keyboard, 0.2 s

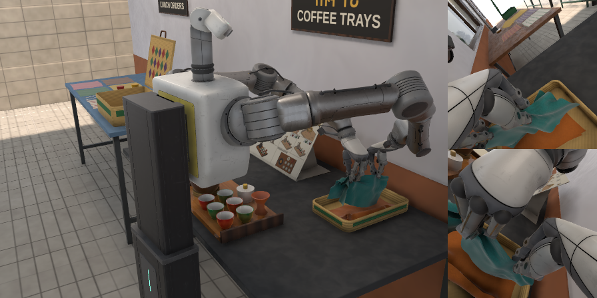R 533 687 1486, 1 100 0, -45 0 89, 0, tips 17 39 135, 27 53 135, 8 55 136, -11 47 60. L 436 683 1444, -1 100 0, -45 0 89, 0, tips 17 -39 136, 27 -53 136, 9 -54 137, -11 -47 60. Base. Camera 828, -1 36 93, 100 4 0

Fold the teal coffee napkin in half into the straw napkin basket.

R> a1 r11 w2 L> a1 r11 w2
